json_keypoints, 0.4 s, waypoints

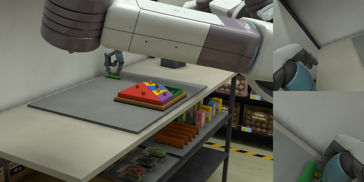R 720 -864 42, 0 0 -100, 97 -26 0, 12, tips 22 35 154, 23 81 155, 9 54 93. L 597 -63 325, 0 0 -100, -100 0 0, 119, tips 22 14 152, 30 -130 154, 6 -130 154. Camera 280 1070 549, 15 -94 -30, -99 -17 2
{"right": {"points": [720.0, -863.7, 161.9, 704.1, -859.5, 41.9, 735.3, -867.9, 41.8], "thumb": [21.7, 35.1, 153.6], "index": [23.1, 81.3, 154.6], "middle": [8.8, 54.3, 92.9]}, "left": {"points": [597.3, -62.8, 445.3, 527.3, -62.9, 325.7, 666.3, -63.0, 325.0], "thumb": [21.5, 13.6, 151.9], "index": [29.9, -129.6, 153.6], "middle": [5.8, -130.2, 154.5]}}

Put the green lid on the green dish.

{"right": {"points": [720.1, -863.7, 161.7, 708.3, -860.6, 41.7, 731.2, -866.8, 41.7], "thumb": [20.7, 41.0, 152.6], "index": [23.7, 75.3, 154.7], "middle": [8.7, 54.4, 93.1]}, "left": {"points": [597.5, -62.7, 445.2, 527.4, -62.8, 325.6, 666.4, -62.8, 324.9]}}
